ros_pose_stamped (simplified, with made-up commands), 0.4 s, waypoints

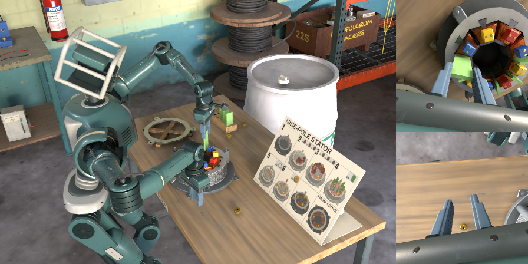R 361 -301 133, 1 0 -100, -49 87 0, 30. L 447 83 161, 0 0 -100, -51 -86 0, 33. Base. Camera 279 -1450 1130, 7 85 -53, 99 -12 -5
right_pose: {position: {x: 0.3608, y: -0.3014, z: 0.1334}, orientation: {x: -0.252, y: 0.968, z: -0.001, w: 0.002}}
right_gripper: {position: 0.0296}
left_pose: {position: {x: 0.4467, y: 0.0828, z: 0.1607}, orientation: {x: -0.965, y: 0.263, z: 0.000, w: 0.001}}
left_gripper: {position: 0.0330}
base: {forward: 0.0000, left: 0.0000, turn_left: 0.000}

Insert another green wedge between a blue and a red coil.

left_pose: {position: {x: 0.4458, y: 0.0823, z: 0.1296}, orientation: {x: -0.965, y: 0.263, z: -0.003, w: 0.004}}
left_gripper: {position: 0.0264}
